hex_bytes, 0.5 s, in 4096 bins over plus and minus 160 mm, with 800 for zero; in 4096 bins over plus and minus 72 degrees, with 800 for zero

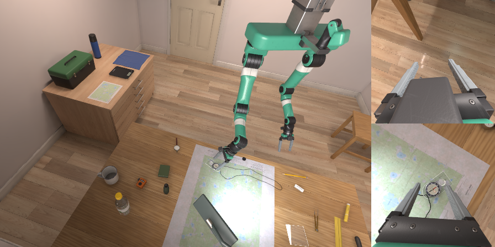R 285 1134 670, -40 91 -5, -14 0 99, 67. L 869 1263 885, 7 88 -47, -99 0 -14, 80. Base. Camera 1938, 5 75 66, 100 -7 0

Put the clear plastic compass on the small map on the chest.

7A280B8B78008008004CC800800800800800800000800800800
